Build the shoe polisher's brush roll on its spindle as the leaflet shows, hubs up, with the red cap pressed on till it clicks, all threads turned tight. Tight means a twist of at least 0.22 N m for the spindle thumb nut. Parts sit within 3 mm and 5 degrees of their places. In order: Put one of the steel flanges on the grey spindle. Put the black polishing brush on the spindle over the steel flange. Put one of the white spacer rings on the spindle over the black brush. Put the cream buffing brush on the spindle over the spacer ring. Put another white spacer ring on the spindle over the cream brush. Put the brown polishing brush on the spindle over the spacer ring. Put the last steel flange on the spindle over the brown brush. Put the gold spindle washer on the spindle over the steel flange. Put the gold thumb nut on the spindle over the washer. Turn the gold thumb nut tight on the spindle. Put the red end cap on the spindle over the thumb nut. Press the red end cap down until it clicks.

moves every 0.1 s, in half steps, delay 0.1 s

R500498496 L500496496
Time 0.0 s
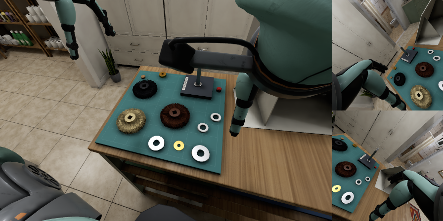C550 R524544292500600500547500588081t513490603i518589604m503590605e585493251 L459530328500600500452500412080t513510603i518411604m503410605e385524299 E529542

B499502499
B497506496
R500496498 B494512491
B490519487
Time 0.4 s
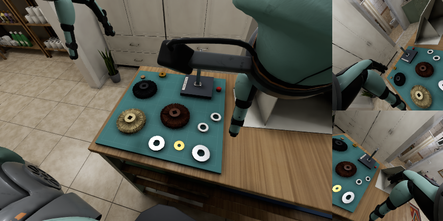C550 R524544292500600500548501588081t513490603i518589604m503590605e584493251 L459530328500600500452500412080t513510603i518411604m503410605e385524298 E529542

B487525483
B484530479
B482536475
B480542472
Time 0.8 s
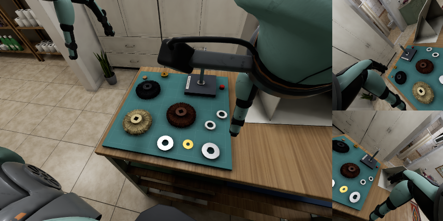C550 R524544292500600500548500588081t513490603i518589604m503590605e586493252 L459530328500600500452500412080t513510603i518411604m503410605e386524298 E529542

B477546468
B475550465
B474554463
B472558461
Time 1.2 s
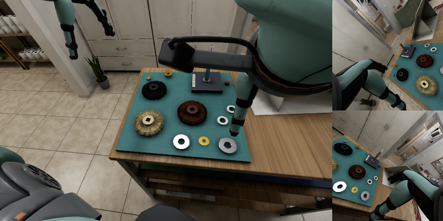C550 R524544292500600500548500588081t513490603i518589604m503590605e587493252 L459530328500600500452500412080t513510603i518411604m503410605e387524297 E529542

B471560459
B470562458
B469564457
R500498498 B469564456
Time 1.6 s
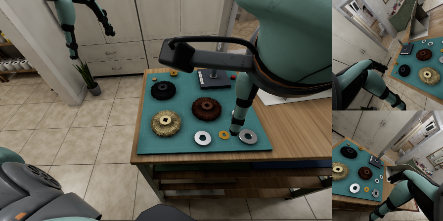C550 R524544292500600500548500588081t513490603i518589604m503590605e588493253 L459530328500600500452500412080t513510603i518411604m503410605e388524297 E529542

L500498498 B469564456
B470564456
B470563457
B470561459
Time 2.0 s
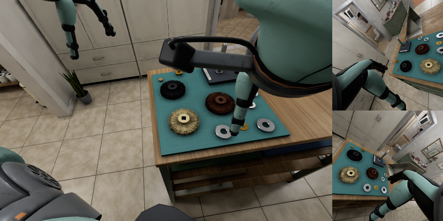C550 R525544293500600500548500588081t513490603i518589604m503590605e588493253 L459530328500600500452500412080t513510603i518411604m503410605e388524298 E529542

B472559460
B474556462
B475552464
B476547467
